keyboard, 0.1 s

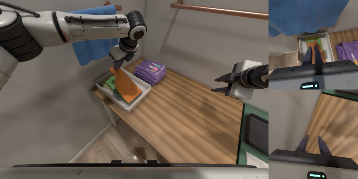R 420 338 312, 24 79 56, -30 61 -73, 44. L -99 312 430, -40 85 34, 66 1 75, 11. Base. Head 0 50. Camera 1279, 0 77 64, 100 0 0

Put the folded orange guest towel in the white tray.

L> a2 f4 w2 x5
